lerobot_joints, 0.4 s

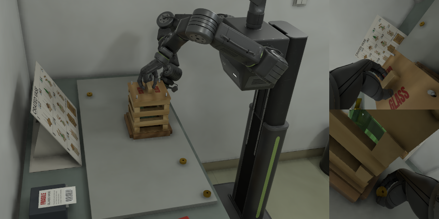R joints 81 50 -123 128 19 -68 104, 420 -163 871, 0 0 -100, 100 0 0, 21, tips 13 23 104, 20 56 105, 5 56 105, -8 34 54, -18 33 49. L joints 122 -1 -121 107 78 -72 103, 466 -41 1058, 2 23 -97, -100 2 -1, 31, tips 13 -17 105, 20 -61 106, 5 -61 105, -9 -34 52, -19 -33 47. Torso joints 778. Base. Camera 770 1274 1788, -24 -82 -53, -97 25 5
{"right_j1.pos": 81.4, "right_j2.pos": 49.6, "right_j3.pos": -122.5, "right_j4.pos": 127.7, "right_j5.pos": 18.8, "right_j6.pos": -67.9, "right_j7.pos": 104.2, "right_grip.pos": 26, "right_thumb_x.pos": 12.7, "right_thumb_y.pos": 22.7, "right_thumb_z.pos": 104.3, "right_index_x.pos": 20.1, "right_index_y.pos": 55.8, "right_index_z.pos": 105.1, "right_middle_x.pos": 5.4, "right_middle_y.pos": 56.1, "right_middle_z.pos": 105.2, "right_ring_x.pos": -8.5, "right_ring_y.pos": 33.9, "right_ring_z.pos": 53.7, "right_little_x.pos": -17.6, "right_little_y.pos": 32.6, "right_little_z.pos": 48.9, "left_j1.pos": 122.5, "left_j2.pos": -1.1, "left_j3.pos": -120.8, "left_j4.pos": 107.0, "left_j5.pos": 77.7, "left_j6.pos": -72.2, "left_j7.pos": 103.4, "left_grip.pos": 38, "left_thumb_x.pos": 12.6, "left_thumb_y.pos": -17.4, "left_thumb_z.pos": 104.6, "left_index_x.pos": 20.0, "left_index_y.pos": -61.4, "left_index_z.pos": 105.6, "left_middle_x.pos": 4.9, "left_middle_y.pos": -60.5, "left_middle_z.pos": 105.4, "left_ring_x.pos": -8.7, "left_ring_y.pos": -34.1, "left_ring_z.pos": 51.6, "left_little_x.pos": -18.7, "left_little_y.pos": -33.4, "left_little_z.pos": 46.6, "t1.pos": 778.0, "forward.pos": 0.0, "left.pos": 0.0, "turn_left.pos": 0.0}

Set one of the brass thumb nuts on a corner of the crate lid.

{"right_j1.pos": 82.3, "right_j2.pos": 50.3, "right_j3.pos": -122.4, "right_j4.pos": 128.6, "right_j5.pos": 19.5, "right_j6.pos": -68.1, "right_j7.pos": 103.6, "right_grip.pos": 6, "right_thumb_x.pos": 13.5, "right_thumb_y.pos": 37.2, "right_thumb_z.pos": 99.9, "right_index_x.pos": 19.2, "right_index_y.pos": 48.9, "right_index_z.pos": 103.3, "right_middle_x.pos": 4.9, "right_middle_y.pos": 48.7, "right_middle_z.pos": 102.4, "right_ring_x.pos": -8.4, "right_ring_y.pos": 33.9, "right_ring_z.pos": 50.9, "right_little_x.pos": -16.6, "right_little_y.pos": 32.6, "right_little_z.pos": 46.5, "left_j1.pos": 124.7, "left_j2.pos": 1.3, "left_j3.pos": -119.4, "left_j4.pos": 108.3, "left_j5.pos": 79.5, "left_j6.pos": -72.9, "left_j7.pos": 101.3, "left_grip.pos": 39, "left_thumb_x.pos": 12.3, "left_thumb_y.pos": -17.3, "left_thumb_z.pos": 104.6, "left_index_x.pos": 20.0, "left_index_y.pos": -61.5, "left_index_z.pos": 105.6, "left_middle_x.pos": 4.8, "left_middle_y.pos": -59.8, "left_middle_z.pos": 105.4, "left_ring_x.pos": -8.7, "left_ring_y.pos": -33.4, "left_ring_z.pos": 55.3, "left_little_x.pos": -18.2, "left_little_y.pos": -33.2, "left_little_z.pos": 47.5, "t1.pos": 778.1, "forward.pos": 0.1, "left.pos": 0.1, "turn_left.pos": 0.0}
